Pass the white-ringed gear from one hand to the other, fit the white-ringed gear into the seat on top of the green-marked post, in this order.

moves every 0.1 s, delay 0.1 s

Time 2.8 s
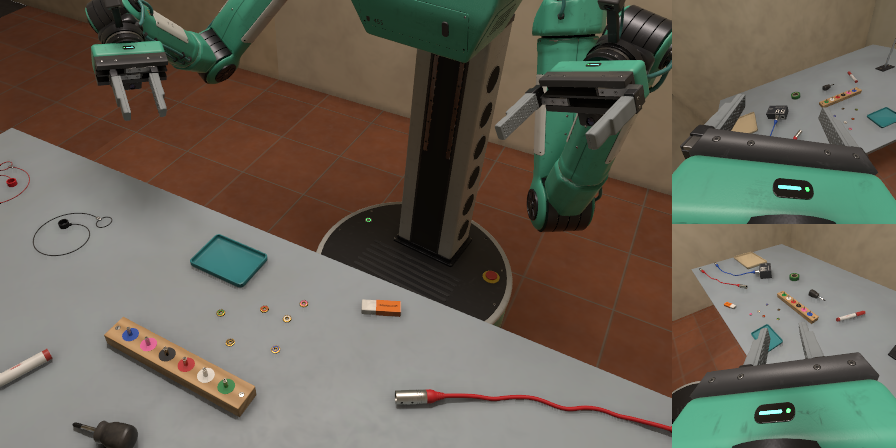C542 R426627450535540415411486457044e428660569 L558595394431520431440538571110e600673456

R540514466506503500500e511505468
R539514467506503500500e514505467
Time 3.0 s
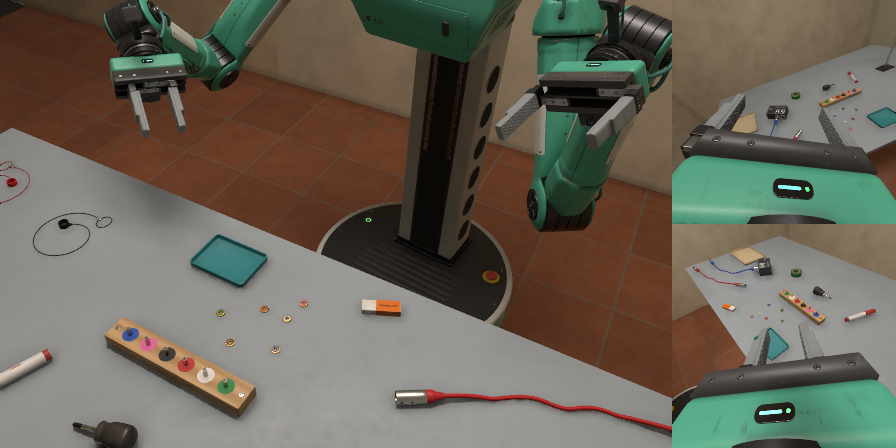C542 R434630442533544416410488458044e430661563 L558595394431520431440538571110e600673456

R538515467506504500500e516505466
R538517467506504500500e518505466
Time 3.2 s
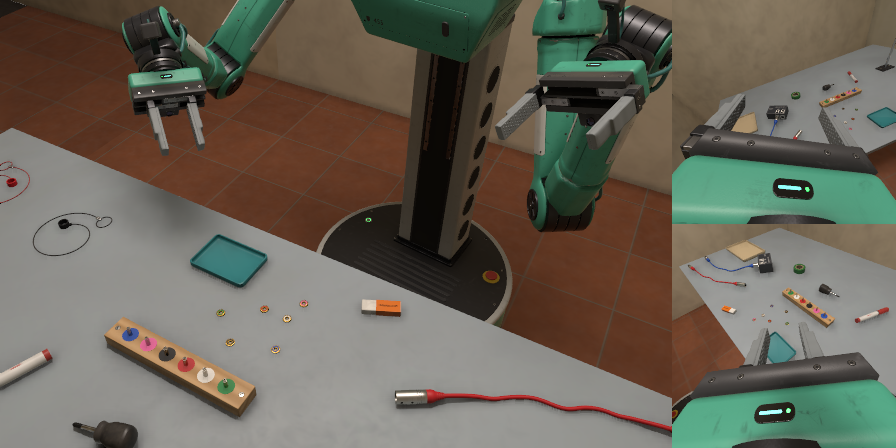C542 R443633435531548418409490460044e433662556 L558595394431520431440538571110e600673456

R537519468506503500500e520504467
R537520468506503500500
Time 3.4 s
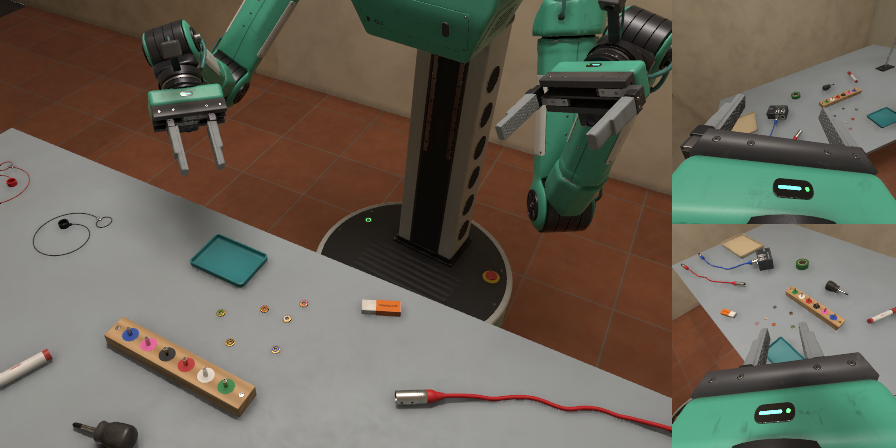C542 R451637428529551419408492462044e436663549 L558596394431520431440538571110e600673456

R536522468506503500500
R535524469506504500500
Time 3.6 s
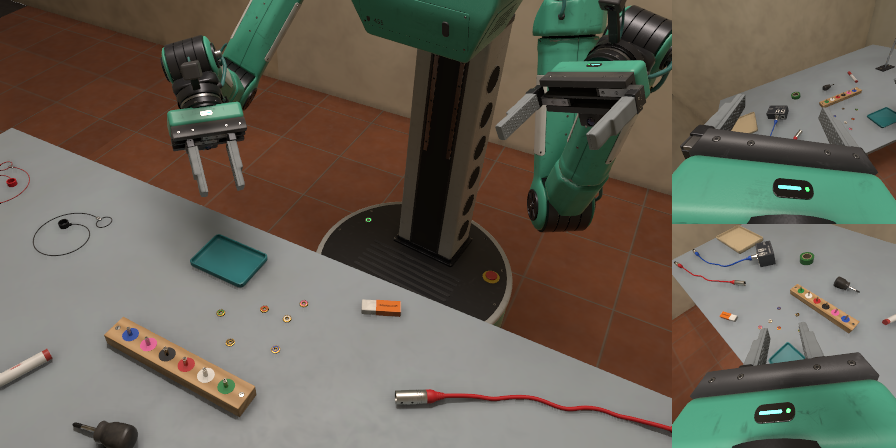C542 R459642421527555421407494464044e441664542 L558595394431520431440538571110e600673456

R533527470507504500500
R531530470507504499500e527501473
